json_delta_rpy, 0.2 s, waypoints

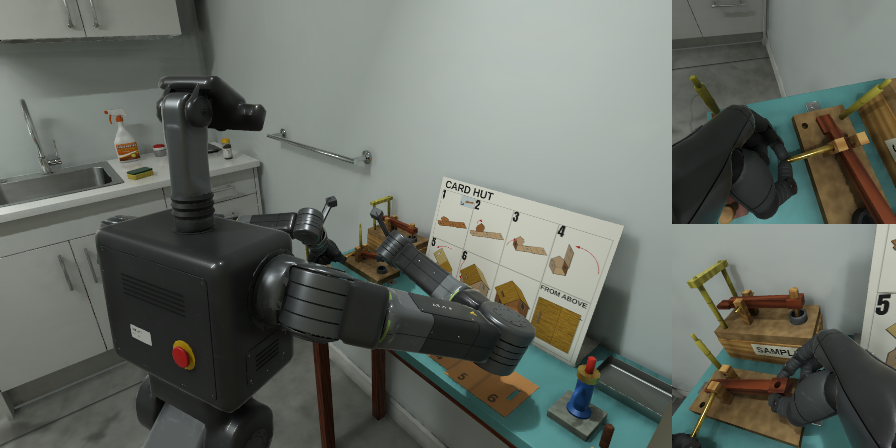R 570 -98 69, 30 68 -67, 91 -41 0, 7, tips 15 31 125, 15 61 125, 7 44 66, -10 41 58, -21 41 53. L 540 22 36, 43 -51 -74, -39 -85 36, 0, tips 18 -36 106, 19 -52 108, 7 -44 63, -10 -42 56, -22 -42 51. Base. Camera -357 -504 623, 78 47 -41, 50 -87 -5

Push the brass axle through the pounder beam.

{"right": {"position": {"x": 3.0, "y": 7.3, "z": 18.9}, "rotation": {"roll": -8.5, "pitch": 3.9, "yaw": -0.4}, "grip": 0.00, "thumb": {"thumb_x": 1.1, "thumb_y": 9.8, "thumb_z": -2.2}, "index": {"index_x": 1.1, "index_y": -8.8, "index_z": -2.7}, "middle": {"middle_x": 0.0, "middle_y": 0.0, "middle_z": -2.4}, "ring": {"ring_x": -0.1, "ring_y": 0.0, "ring_z": -0.2}, "little": {"little_x": 0.2, "little_y": -0.1, "little_z": -1.6}}, "left": {"position": {"x": 1.2, "y": -0.5, "z": -1.7}, "rotation": {"roll": 0.2, "pitch": 0.3, "yaw": 0.0}, "thumb": {"thumb_x": 1.0, "thumb_y": -4.1, "thumb_z": -2.1}, "index": {"index_x": 1.0, "index_y": 4.8, "index_z": -2.8}, "middle": {"middle_x": 0.0, "middle_y": 0.0, "middle_z": -0.1}, "ring": {"ring_x": -0.2, "ring_y": -0.2, "ring_z": -0.1}, "little": {"little_x": 0.4, "little_y": 0.0, "little_z": -0.2}}, "base": {"forward": -0.1, "left": -0.1, "turn_left": 0.0}}
